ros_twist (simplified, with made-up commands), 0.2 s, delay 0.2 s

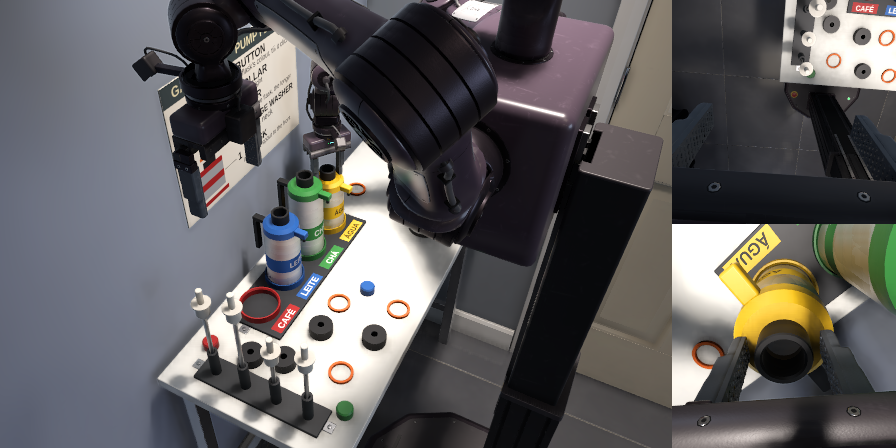R 520 -307 179, 0 0 -100, 57 82 0, 56. L 333 294 635, 0 0 -100, 0 -100 0, 110. Base. Camera -79 767 1111, 35 -65 -67, -88 -47 0

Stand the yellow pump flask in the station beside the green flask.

right_twist: {linear: {x: -0.006, y: -0.001, z: 0.084}, angular: {x: 0.00, y: 0.02, z: -0.09}}
right_gripper: {position: 0.062}
left_twist: {linear: {x: 0.000, y: -0.002, z: 0.000}, angular: {x: 0.00, y: 0.00, z: 0.00}}
left_gripper: {position: 0.110}
cmd_vel: {linear: {x: 0.000, y: 0.000}, angular: {z: 0.00}}
